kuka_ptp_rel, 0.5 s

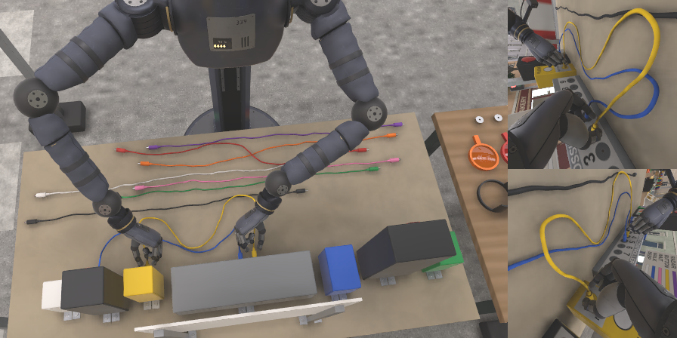R joints 88 51 -133 84 24 5 -8, 620 -300 50, 73 -15 -66, -2 97 -24, 11, tips 15 28 124, 15 65 125, 6 43 74, -10 40 66, -22 39 59. L joints 60 26 -91 87 26 -31 -20, 610 8 51, 73 10 -68, -1 99 14, 11, tips 15 -29 124, 15 -65 125, 6 -44 74, -10 -40 66, -22 -39 60. Torso joints 771. Base. Camera 867 -47 1274, -38 6 -92, 11 99 2

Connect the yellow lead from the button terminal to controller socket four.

R: GRIP(10.6)
L: PTP_REL {A1 -0.03, A2 0.02, A3 0.03, A4 0.04, A5 -0.05, A6 -0.02, A7 0.02}
L: GRIP(0.0)
L: SET_thumb({thumb_x 0.7, thumb_y -6.2, thumb_z -1.6})
L: SET_index({index_x 0.4, index_y 5.7, index_z -2.0})
